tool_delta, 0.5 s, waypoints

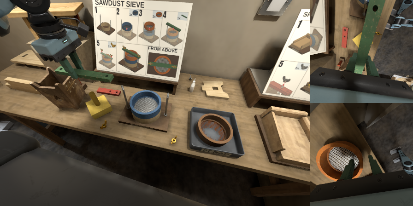R 701 429 43, 0 100 0, -54 0 -84, 42. L -271 258 348, 0 100 0, -22 0 -97, 27. Base. Camera 1251, 0 78 63, 100 0 0

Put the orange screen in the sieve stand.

R500500510500500500500 L500500500500500500473 B500500500
